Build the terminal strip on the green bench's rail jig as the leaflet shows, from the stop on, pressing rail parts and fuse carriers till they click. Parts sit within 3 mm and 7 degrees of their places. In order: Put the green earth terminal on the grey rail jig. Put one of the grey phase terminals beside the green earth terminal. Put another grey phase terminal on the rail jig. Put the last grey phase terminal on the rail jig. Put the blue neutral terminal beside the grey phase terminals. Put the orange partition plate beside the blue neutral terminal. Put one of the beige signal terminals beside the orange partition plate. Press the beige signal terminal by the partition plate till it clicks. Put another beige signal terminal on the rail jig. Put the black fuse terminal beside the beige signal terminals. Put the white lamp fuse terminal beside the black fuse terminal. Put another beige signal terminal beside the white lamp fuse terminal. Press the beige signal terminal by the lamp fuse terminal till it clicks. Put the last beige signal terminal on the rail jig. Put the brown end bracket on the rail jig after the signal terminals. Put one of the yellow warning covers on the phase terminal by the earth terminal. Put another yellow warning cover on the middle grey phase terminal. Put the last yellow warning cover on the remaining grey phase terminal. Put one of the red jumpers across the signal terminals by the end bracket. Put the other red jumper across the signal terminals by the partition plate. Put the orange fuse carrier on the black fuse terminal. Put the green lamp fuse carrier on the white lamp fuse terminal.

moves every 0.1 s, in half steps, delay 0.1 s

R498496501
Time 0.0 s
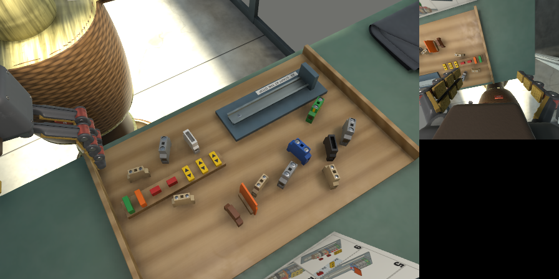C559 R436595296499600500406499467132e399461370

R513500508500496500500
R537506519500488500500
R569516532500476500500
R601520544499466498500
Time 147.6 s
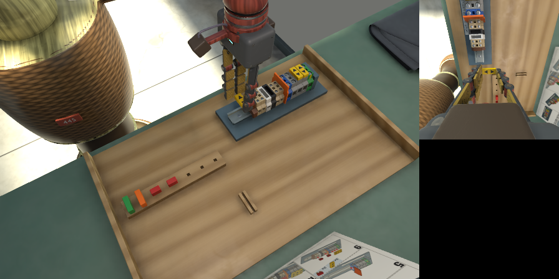C559 R510620349500600497551497414035e438477378

R593506588501498496500
R593512586499500496500
R584524578
R571532566
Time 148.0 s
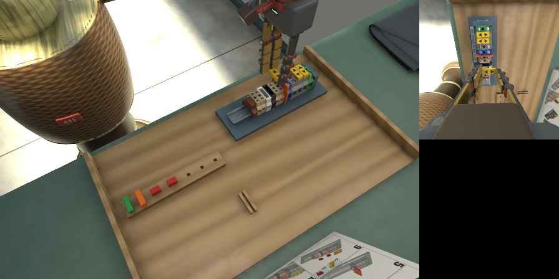C559 R530623367501600496551496414035e449482386

R546538545
R523536523
R505522509
hold
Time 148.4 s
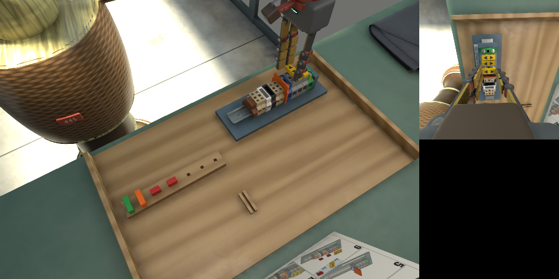C559 R539631375502600496551496414035e459490390

hold
hold
hold
hold
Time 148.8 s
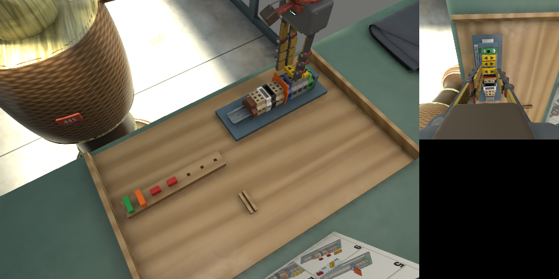C559 R538631375502600496551496414035e459490390

R498500501
R498504501
R498506501
R498506501
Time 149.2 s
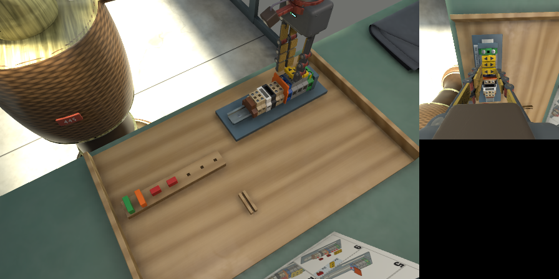C559 R539632375502600496551496414035e460491389

R498504501
R499506503
R499504503
R499506503
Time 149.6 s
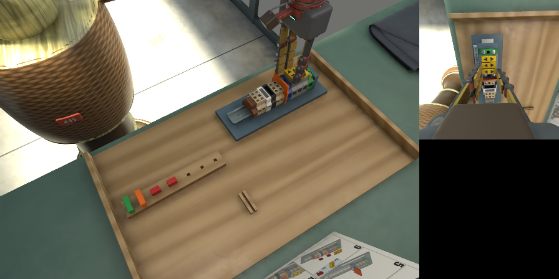C559 R539634375502600496551496414035e461492389

R496506501
R496508501
R494512502
R494516502
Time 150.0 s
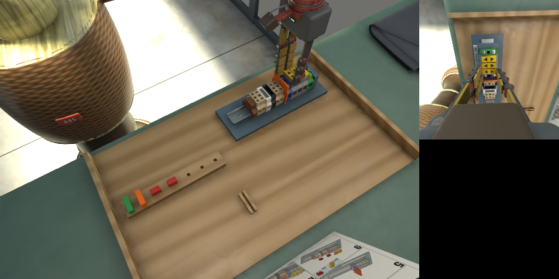C559 R539634375502600496551496414035e461493389

R492522503
R492522503
R498498501
hold
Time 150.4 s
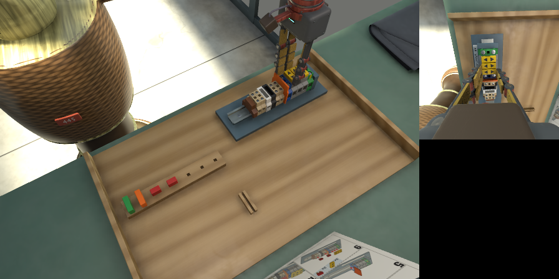C559 R539635375502600496551496414035e461493389

hold
hold
hold
hold
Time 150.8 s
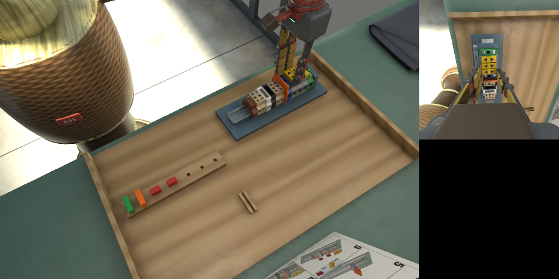C559 R539635375502600496551496414035e461493389

R496496501
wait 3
R498496501500500500511
hold
R497496503
hold
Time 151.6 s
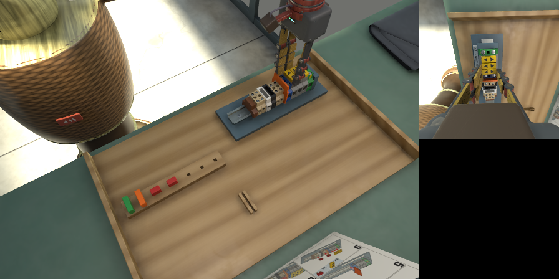C559 R539635375502600496551496414035e461492389

hold
hold
R498496501
hold
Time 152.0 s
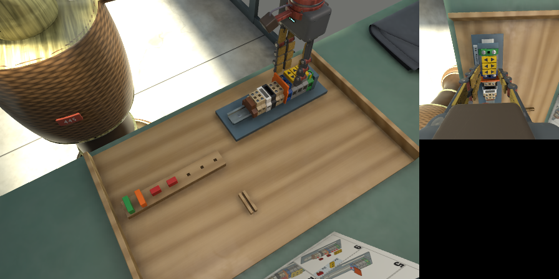C559 R539635375502600496551496414046e461492389

R498494501
R496480499
R493460498500500500478
R472454482
